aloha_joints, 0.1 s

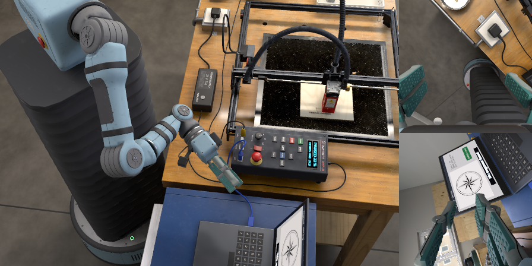R joints -40 46 121 -37 -106 33, 150 -575 1050, 4 -97 -23, 20 23 -95, 32. L joints 69 0 46 0 -115 0, 552 211 1127, 0 0 -100, 0 -100 0, 120. Torso joints 496. Camera -251 -1058 2184, 31 48 -82, 80 -60 -5
[1.196, 0.000, 0.807, 0.000, -2.002, 0.000, 1.00, -0.700, 0.797, 2.118, -0.637, -1.843, 0.571, 0.27, 0.496]

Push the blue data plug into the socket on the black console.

[1.197, 0.000, 0.804, 0.000, -2.001, -0.001, 1.00, -0.524, 0.944, 2.084, -0.262, -1.949, 0.811, 0.27, 0.496]
